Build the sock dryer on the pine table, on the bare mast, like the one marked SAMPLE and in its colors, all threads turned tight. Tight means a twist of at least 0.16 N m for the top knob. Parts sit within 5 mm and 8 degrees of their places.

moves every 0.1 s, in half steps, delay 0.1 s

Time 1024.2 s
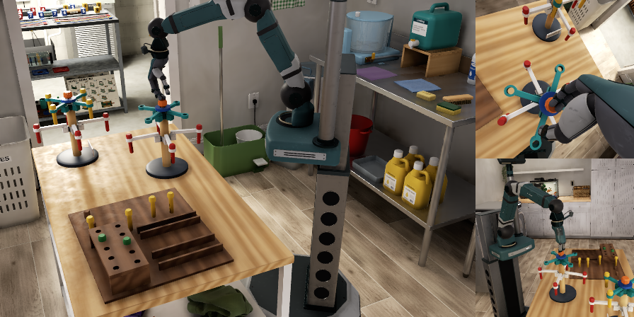C528 R431666697529580448459560569038t515519624i521573625m504573625e516587697

R491518497499616496500
R492520499499614496500
R492520501500614498500m499515503
R492520503500614498500i501517500
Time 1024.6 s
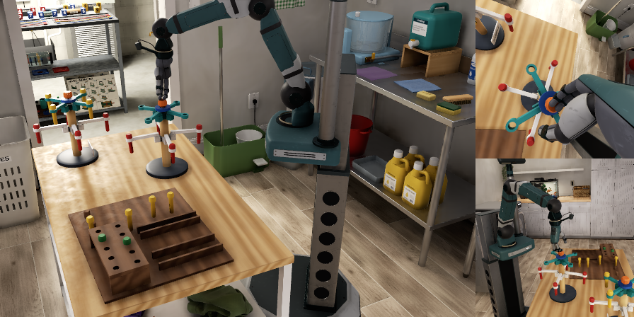C528 R427666697481580443523560576039t515519624i521573625m504573625e519586696

R493520505500612498500
R495520505500612498500i501518500m499516503
R497520507500612498500i501518501
R497516507500606498500
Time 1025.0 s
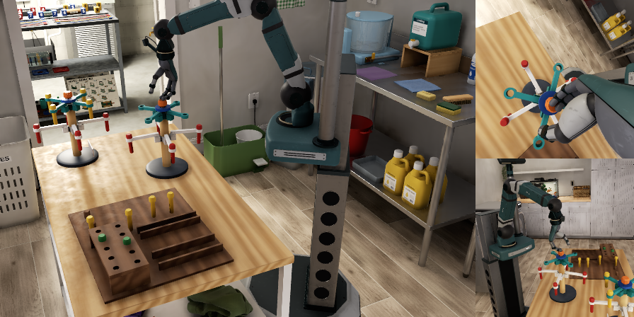C528 R425666699446579473571561536039t515519624i521574625m504573625e520585695

R499498504500570498500
R498480500500520500500m499516503
R502480498500460500500
R503488493500416500500m500507501
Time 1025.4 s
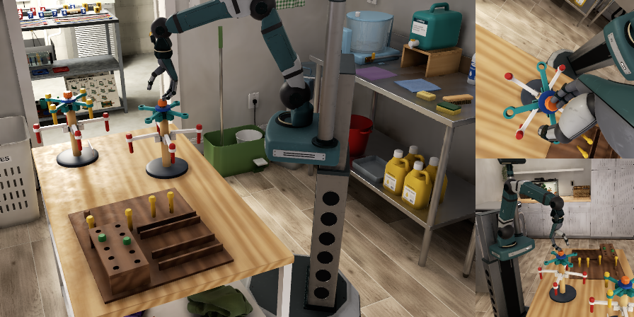C528 R425663700442580483577560523055t515519624i522590626m503588628e521585694

R501496494500394500500i499491500m501492499
R501500494500390500500i499486500m501488498
R505500493500388500500i499486499m500488498
R507500493500388500500m500493498
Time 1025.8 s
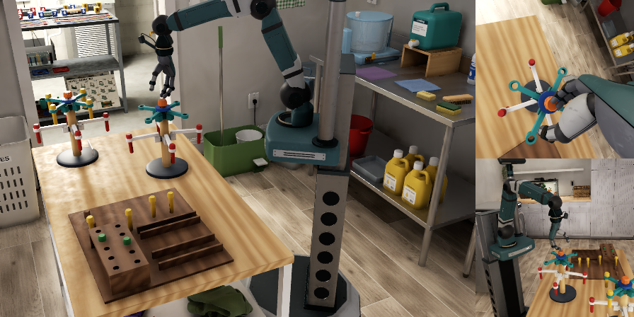C528 R426663697471580447539560570044t515519624i521578626m504578627e520585695

R507500495500386500500
R508500499500386500500
R508500501500386500500
R508502501500386500500
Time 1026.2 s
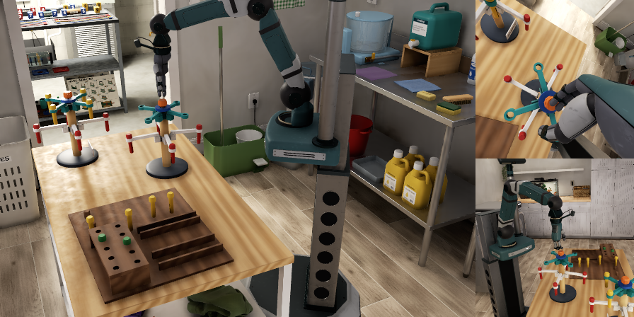C528 R430663696520580443475560576041t515519624i521575625m504575625e517587696

R509500503500384500500
R509502503500384500500
R507500505500384500500
R505500507500382500500
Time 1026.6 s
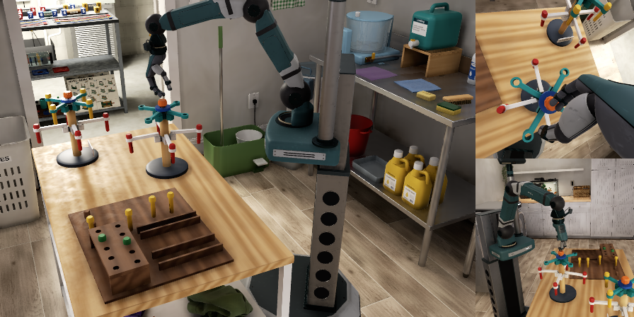C528 R433663698555580476427561532041t515519624i521575625m504575625e514588697

R503500508500380500500
R501500508500380500500
R501500508500380500500
R500500510500380500500
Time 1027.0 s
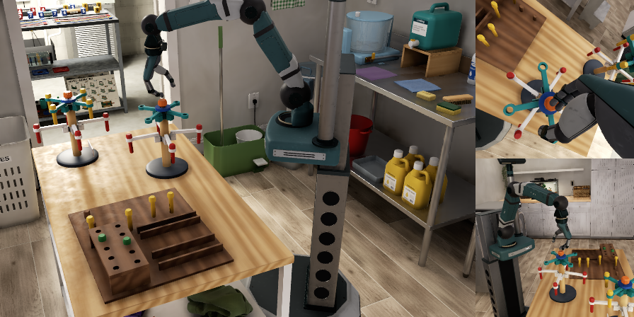C528 R433663702554580527428560465041t515519624i521575625m504575625e512589695

R497500509500380500500
R495500509500380500500
R493502505500380500500
R493500505500380500500
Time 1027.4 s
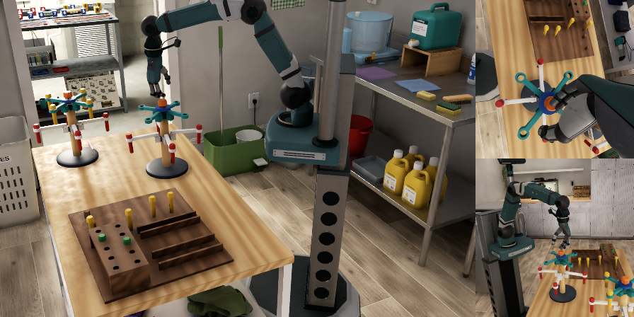C528 R431663705515580558480560423041t515519624i521575625m504575625e513589694

R492500503500382500500
R492500501500382500500
R491500497500382500500
R491500497500384500500
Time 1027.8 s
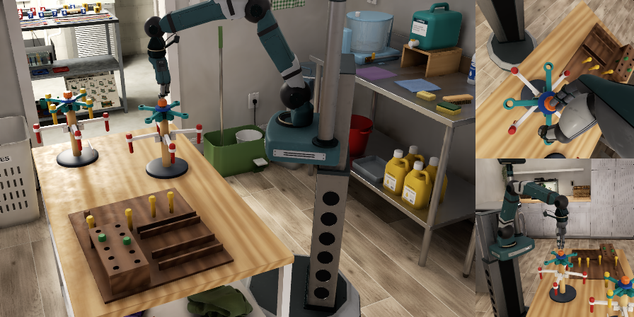C528 R427663705465580549545560434041t515519624i521575625m504575625e516587694

R493500495500386500500
R493500495500394500500
R497500496500432500500
R500500500500474500500
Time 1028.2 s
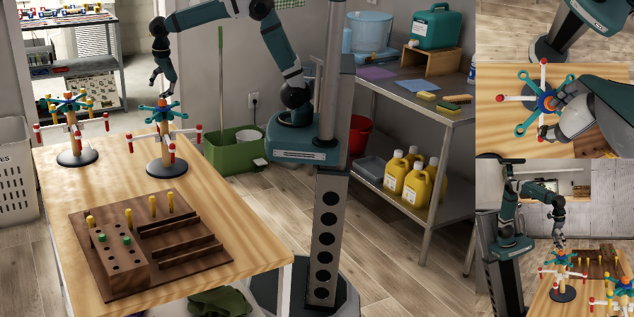C528 R425663702442580516577560479041t515519624i521575625m504575625e519586694

R500500500500496500500
hold
R500504500
R500522500
R500540502500508500500
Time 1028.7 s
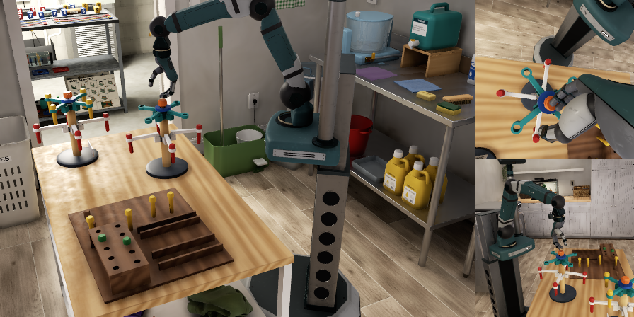C528 R425663702441580515577560481041t515519624i521575625m504575625e519586694

R501534504500546500500
R503518506500586500500
R501514506500610500500i501506501
R501512506500616500500i501508502m500506502
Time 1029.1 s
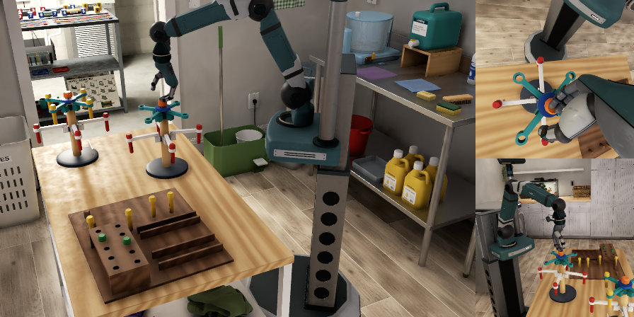C528 R427667703452580537563560451035t515519624i520569624m504569623e517587693

R503512506500618500500i501509502m500507503
R505512505500618500500i501510502m500508503
R507512505500620500500i501511502m500509503
R507514503500620500500i501512501m499510503
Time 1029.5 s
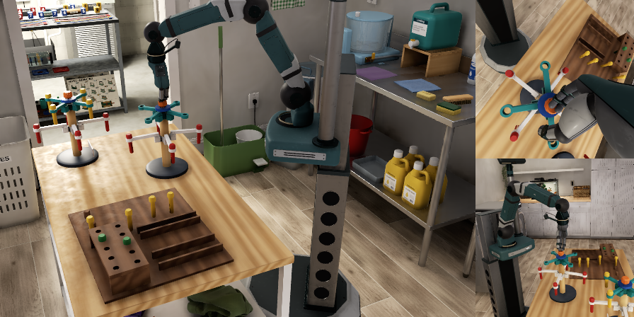C528 R429667704496580560506560420035t515519624i521569625m504570623e512589694

R508514501500620500500i501513501m499511503
R508514499500622498500i501514502m499511504
R506514497500622498500i502514502m499512504
R505516495500622498500i502514502m499512504
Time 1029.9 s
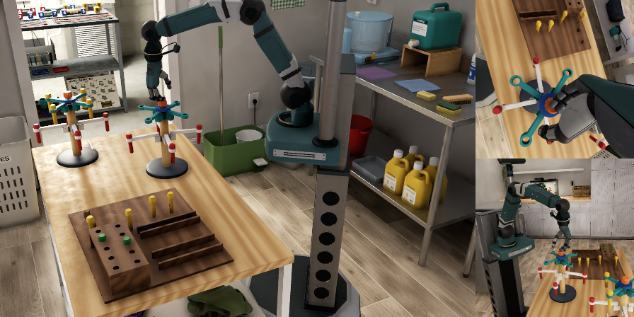C528 R432667703542580542443560444037t515519624i521571625m504571624e511590695

R503518493500622498500i502515501m499512503
R503518493499620496500i502515501m499513503
R501518494499620496500i502516501
R499518492499620496500i502516501m499514503
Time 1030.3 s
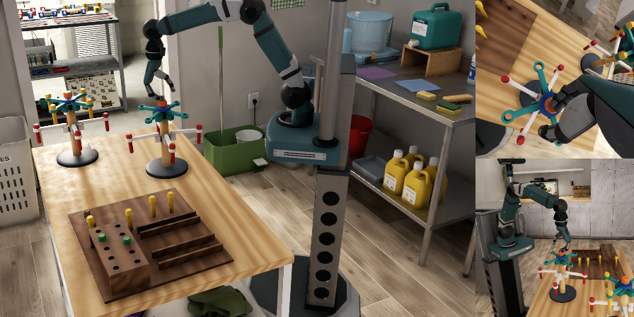C528 R433667700559581495420559507038t515519624i521572625m504572625e512589697

R497518492499620496500i502517501
R495518495499620496500
R493518495499618496500m499514503
R493518497499618496500i502518500m499515503
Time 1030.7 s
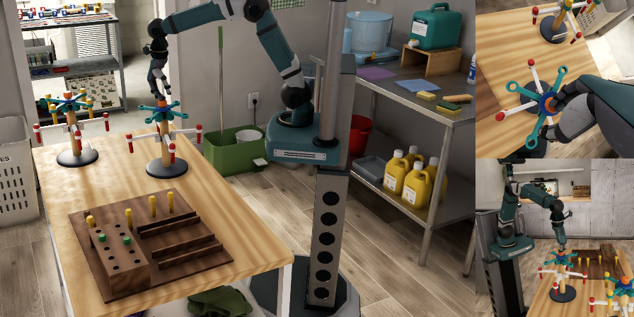C528 R431667697534580451452559565038t515519624i521572625m504573625e516587697

R491518497499616496500
R492520499500616498500
R492520501500614498500m499515504
R492520503500614498500i501517501
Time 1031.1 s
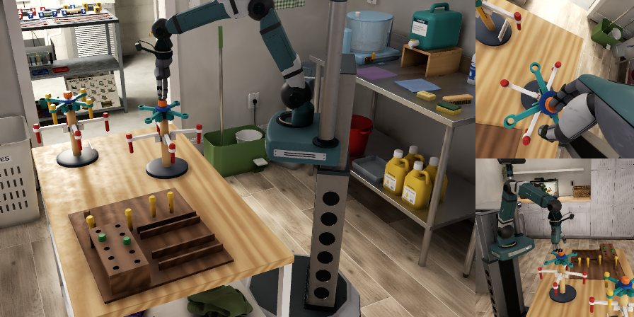C528 R428666697487580441515560578039t515519624i521574625m504573625e519586696

R493520505499612496500
R495520505500612498500i501517501m499516503
R495520505500612498500
R497518507500606500500
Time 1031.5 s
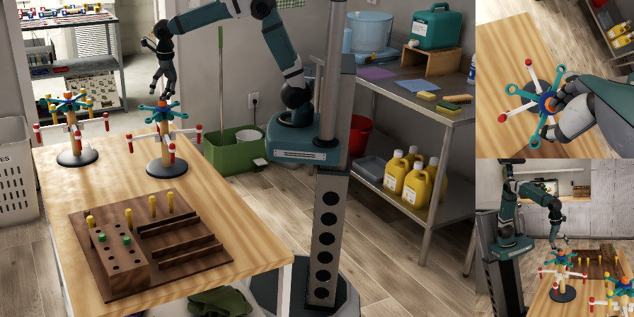C528 R425666699449579467567561543039t515519624i521574625m504573625e520585695

R499498504500568500500
R498480500500520500500i501517501m498516503
R500480498500462500500
R501490494500416500500m499508501
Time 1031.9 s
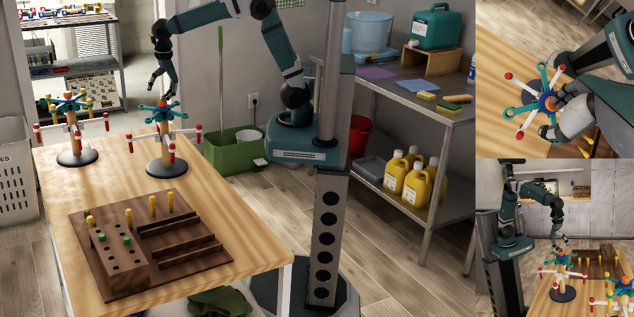C528 R424664700441580487578560517053t515519624i522587626m503586628e521585694

R503496493500392500500i499491500m501493499
R503500493500390500500i499485499m502488498
R505500493500390500500i499487499m501488498
R505500493500388500500i500493499m501492498
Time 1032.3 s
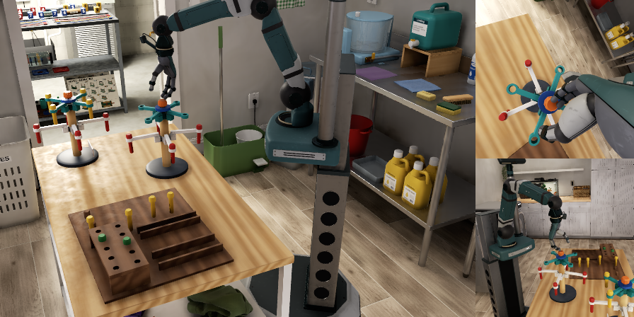C528 R426663698466580450545560566045t515519624i521579626m504580627e520585695

R507500495500386500500i500497500
R508500499500386500500m500498499
R508500501500386500500
R508500501500386500500
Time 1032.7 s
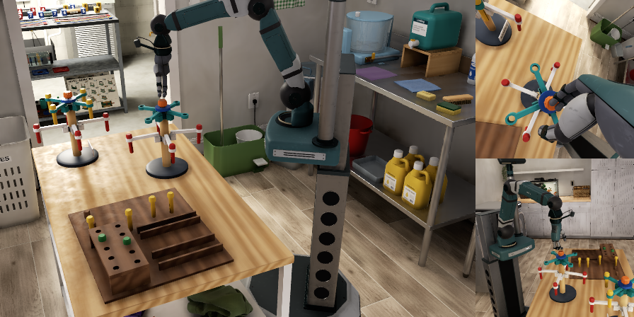C528 R429663696513580441483560578040t515519624i521574625m504574625e517587696

R508500501500384500500
R509502503500384500500
R507500505500384500500
R505500507500382500500
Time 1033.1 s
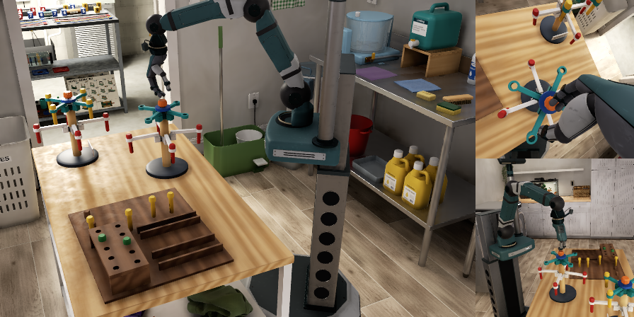C528 R433663698553580470431560539040t515519624i521574625m504574625e514588696

R504500510500380500500
R504500510500380500500
R501500508500380500500
R499500508500380500500
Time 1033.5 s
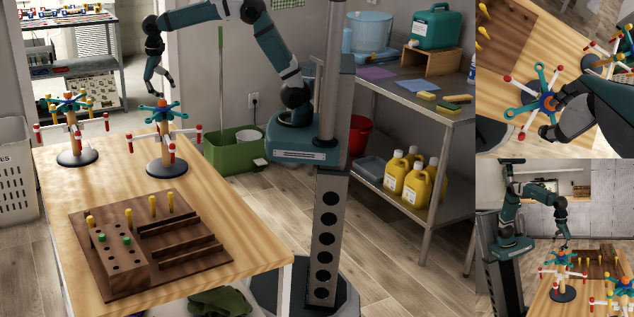C528 R433663702557580521425560473040t515519624i521574625m504574625e512589696

R495502509500380500500
R495500509500380500500
R493500505500380500500
R492500503500382500500
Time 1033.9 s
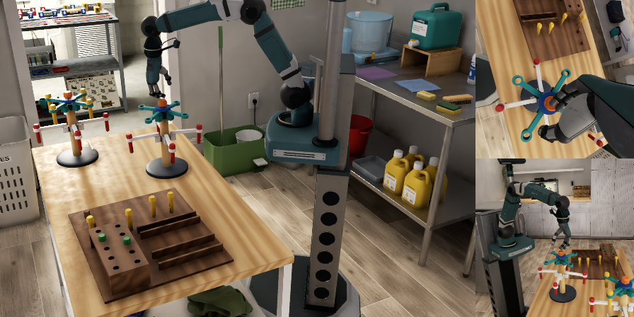C528 R431663705521580557472560425040t515519624i521574625m504574625e513589694

R492500503500382500500
R492500501500382500500
R492500499500384500500
R491500497500384500500
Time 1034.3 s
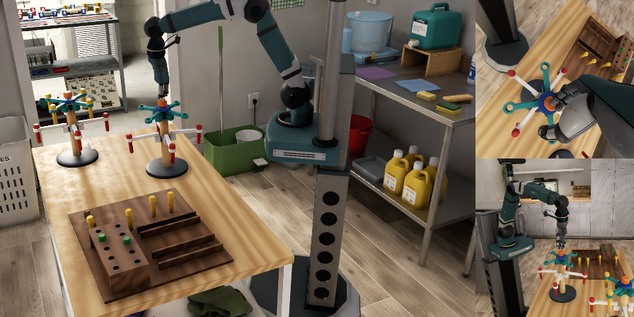C528 R428663705471580553538560430040t515519624i521574625m504574625e516587694

R493500495500384500500
R495500495500394500500
R497500496500432500500
R498500498500474500500
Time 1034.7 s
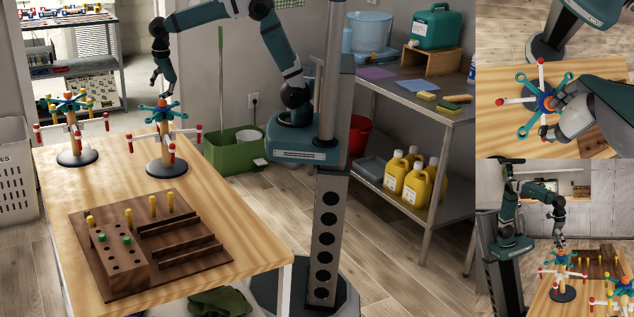C528 R425663703442580517576560477040t515519624i521574625m504574625e519586694

hold
hold
R500522502
R500542502500508500500
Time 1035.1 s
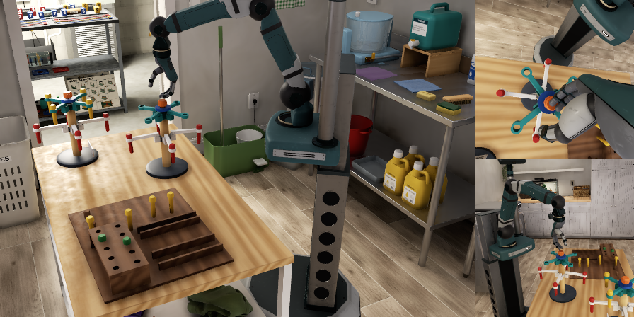C528 R425663702441580515577561481040t515519624i521574625m504574625e519586694

R503536504500544500500
R503518504500582500500
R501514506500604500500i500506501m500506502
R501512506500608500500i500509501
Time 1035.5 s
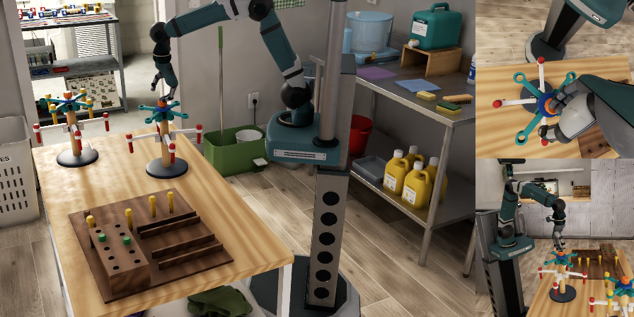C528 R427668703451580536564560453034t515519624i521568624m504569623e517587693

R503512506500610500500i500510502m500508503
R503512506500612500500i500511502m500509503
R505512503500614500500i500512502m500510503
R507514503500614500500i501513501m500510503
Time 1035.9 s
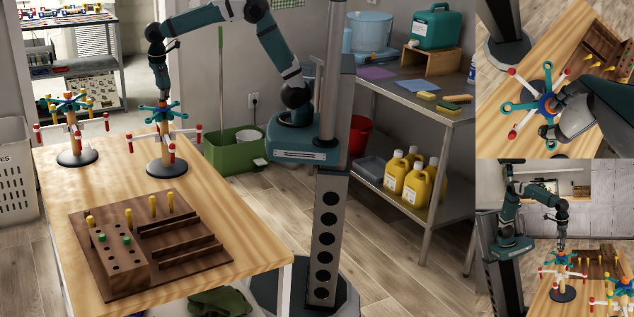C528 R429667705491580560512560421035t515519624i521569625m504570623e513589694

R506514501500614500500i501514501m500511503
R506514499500616500500i501515501m500511504
R506514497500616498500i501515501m500512504
R505516495500616498500i501515501m500512504
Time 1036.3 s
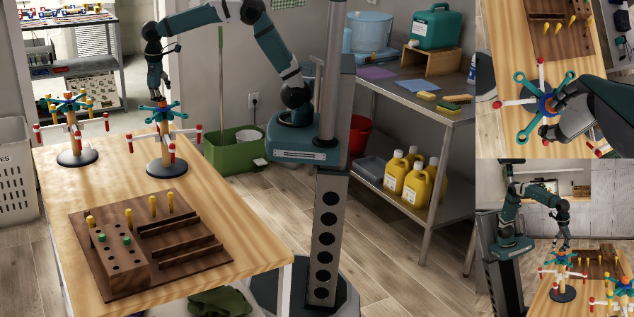C528 R432667703537580547449560438037t515519624i521571625m504571624e511590695

R503516493500616498500i501515501m500513504
R503516495500614498500i501516501m499513504
R501518496499614496500m499514504
R501514496499608496500i500516501
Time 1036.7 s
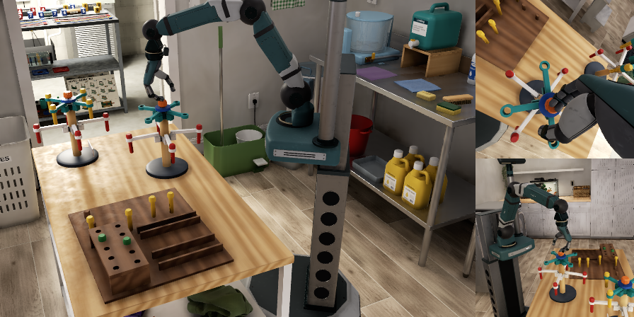C528 R433667700559581505419559494038t515519624i521573625m505573625e512589696

R502496498499570496500
R502480500499530496500m498513503
R500480500i501511501
Ri500502501m499502500
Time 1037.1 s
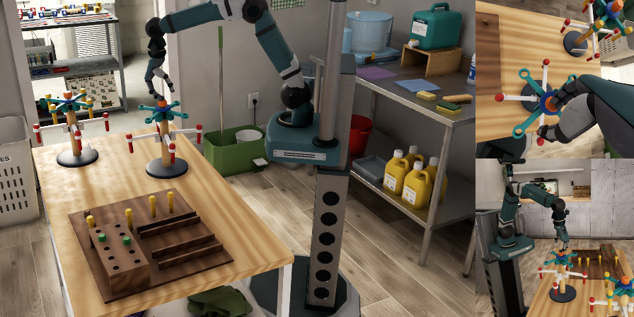C528 R433664699556580480424560527051t515519624i521586626m503584628e514589696

Ri500490500m501492498
Ri500488499m501490498
Ri500490499m501492498
hold
